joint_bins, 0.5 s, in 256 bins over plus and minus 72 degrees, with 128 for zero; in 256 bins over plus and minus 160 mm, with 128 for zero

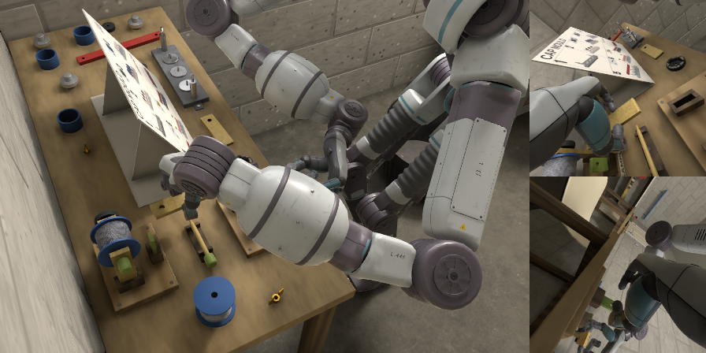R joints 93 13 -125 128 -50 -83 13, 453 206 67, 99 16 3, -16 99 2, 15, tips 24 33 134, 26 83 135, 9 54 93. L joints 68 45 -35 106 77 -76 -42, 708 181 84, 17 3 -99, -19 98 0, 17, tips 25 -33 133, 26 -84 135, 9 -56 79. Torso joints 422. Base. Camera 780 831 933, -24 -60 -76, -94 34 3

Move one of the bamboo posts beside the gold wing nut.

128 128 128 128 128 128 128 32 128 128 128 128 128 128 128 128 128 125 134 129 142 138 123 123 3 128 128 128 128 128 128 128 128 128 128 128 128 128
